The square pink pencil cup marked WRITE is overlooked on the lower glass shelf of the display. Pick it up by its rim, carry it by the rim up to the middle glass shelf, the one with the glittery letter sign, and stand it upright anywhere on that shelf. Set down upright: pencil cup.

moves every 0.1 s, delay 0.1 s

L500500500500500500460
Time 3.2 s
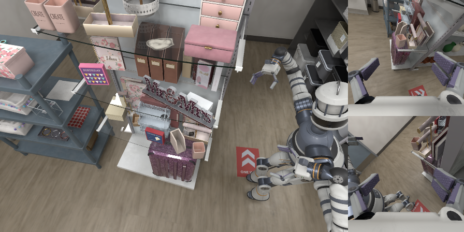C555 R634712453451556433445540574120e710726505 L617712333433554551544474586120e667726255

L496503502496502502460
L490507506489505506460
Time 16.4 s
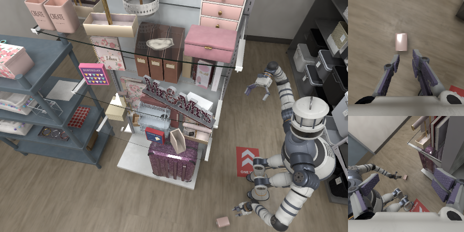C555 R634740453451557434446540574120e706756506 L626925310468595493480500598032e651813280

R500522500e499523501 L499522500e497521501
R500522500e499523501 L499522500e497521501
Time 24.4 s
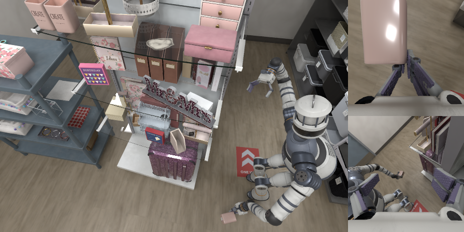C555 R635728453450555433445539574120e706746506 L618923311465594494480499598004e645807287

R500477500e503474499 L500477500e502476502
R501478500e505475499 L500477500e503477503
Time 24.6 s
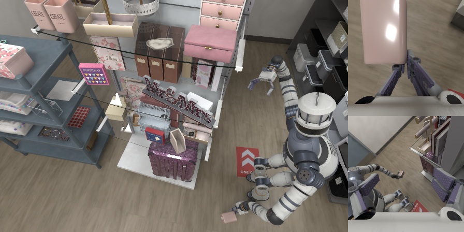C555 R635725453450555433445539574120e706743506 L618920311466594494481499598004e645805287

R501478500e506474499 L500477500e503476504
R500477500e506472498 L500477500e504476504
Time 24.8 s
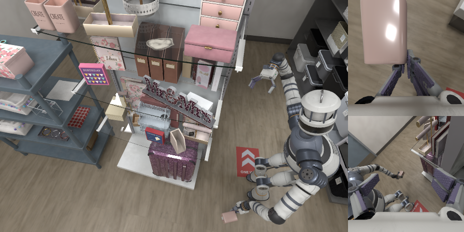C555 R635719453450555433445539574120e707736505 L618914311466594494481499598004e646798288

R499481501e507474498 L502480500e505478506
R499485501e509476498 L503484499e507481510
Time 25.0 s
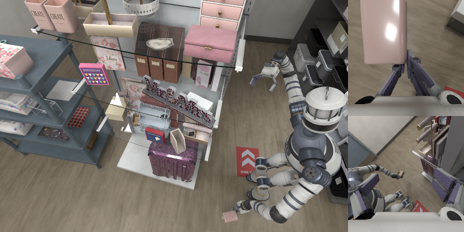C555 R635715453450555433445539574120e709730505 L618910311466594494481499598004e647793289

R499491501e508481499 L504490499499500500500e507486510
R498497500500500499500 L505495499e505494507
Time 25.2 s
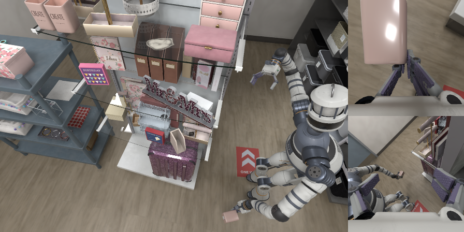C555 R635712453450555433445539573120e711726505 L618907311466594494481499598004e648790291

R498502501 L506500500499500499500e503499501
L502499500e500500498
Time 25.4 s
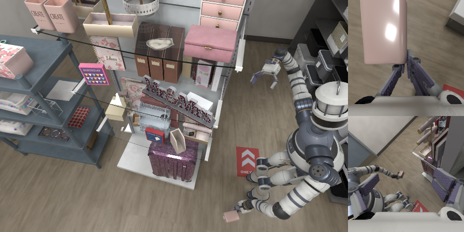C555 R634712453451556433445540573120e711725505 L620907311466594493481500598004e649790292

hold
hold
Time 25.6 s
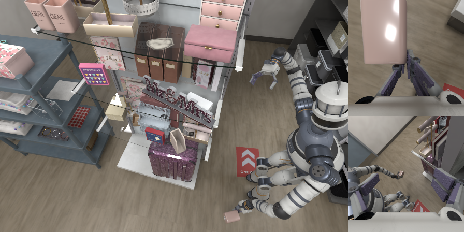C555 R634712453451556433445540573120e711726505 L621907311467594493481500598004e649790292

hold
L495488502498504502500
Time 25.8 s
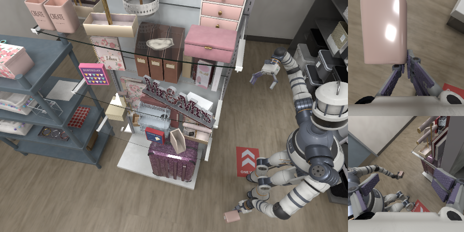C555 R634712453451556433445540573120e711726505 L620907311467594493481500598004e649790292

L490476504495508503500
L486462506493512503500
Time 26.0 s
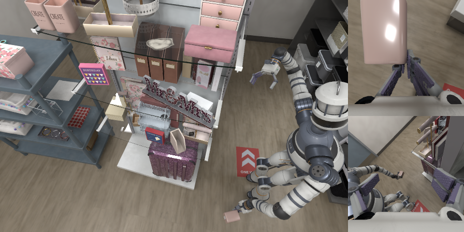C555 R634712453451556433445540573120e711726505 L619904311465594493484502599004e647787290

L483455508491515503500
L481450509490516504500
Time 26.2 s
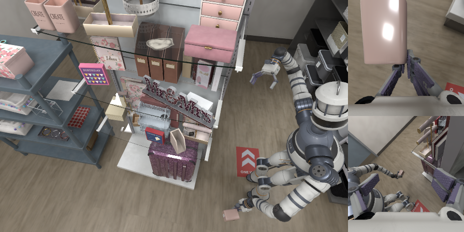C555 R634712453451556433445540573120e711726505 L617899312464593492490505599004e646785288

L481450509490517504500
L481450508490517504500
